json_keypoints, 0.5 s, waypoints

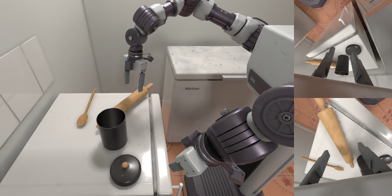R 630 -143 125, 9 11 -99, -70 71 1, 86. L 486 266 152, 26 -32 -91, 78 62 0, 46. Camera 586 499 563, -3 -78 -63, -100 3 1
{"right": {"points": [618.9, -156.0, 244.2, 667.1, -180.3, 124.7, 592.7, -105.2, 126.2]}, "left": {"points": [455.4, 304.7, 260.9, 512.2, 286.6, 151.7, 460.6, 245.5, 151.5]}}

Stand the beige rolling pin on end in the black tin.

{"right": {"points": [638.3, -156.4, 197.7, 693.3, -171.7, 79.6, 609.4, -107.3, 79.6]}, "left": {"points": [453.4, 305.5, 260.9, 509.7, 287.7, 151.3, 458.0, 246.6, 151.3]}}
